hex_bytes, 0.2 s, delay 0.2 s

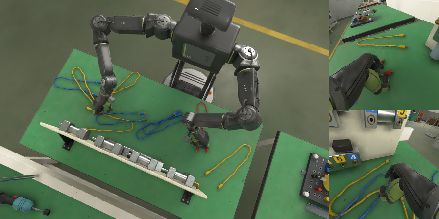R -341 1199 267, 18 90 -39, -92 1 -40, 14, tips 17 27 106, 17 68 107, 6 43 74, -10 41 66, -21 39 59. L 192 1240 82, -14 91 -39, -94 0 34, 14, tips 17 -26 107, 17 -68 108, 6 -43 74, -10 -41 66, -21 -39 60. Base. Camera 2110, 0 97 24, 100 0 0

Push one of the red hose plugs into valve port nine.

800800800800800800DB48008008008008008008008008008008008008008008007D680285E800800800D7F800800800800800800800800800800800800800800800800800800
